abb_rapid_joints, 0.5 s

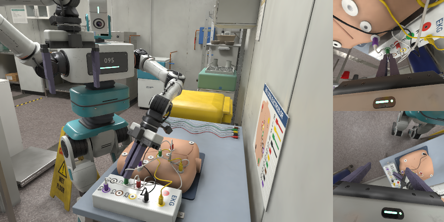R joints -22 136 47 108 135 -90 46, 368 -239 373, 0 0 -100, 0 100 0, 128. L joints 76 1 -85 60 95 -58 -38, 524 -162 93, 1 -56 -83, 100 0 0, 8. Torso joints 379. Base. Camera 1048 -482 538, -68 65 -34, 68 73 3
T_ROB_R: MoveAbsJ [-21.8,136.5,47.1,107.6,134.9,-90.0,45.7], vmax, fine, tool0;
T_ROB_R: g_MoveTo 128.0;
T_ROB_L: MoveAbsJ [75.5,1.1,-84.8,59.7,95.1,-58.5,-37.8], vmax, fine, tool0;
T_ROB_L: g_MoveTo 8.4;
Set_torso [378.5];
Set_base [0.0,0.0,0.0];

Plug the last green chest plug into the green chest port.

T_ROB_R: MoveAbsJ [-21.9,136.5,47.1,107.3,135.0,-90.2,45.5], vmax, fine, tool0;
T_ROB_L: MoveAbsJ [75.8,0.7,-86.1,59.6,96.0,-57.3,-37.3], vmax, fine, tool0;
T_ROB_L: g_MoveTo 6.2;
Set_base [-0.1,0.0,0.0];
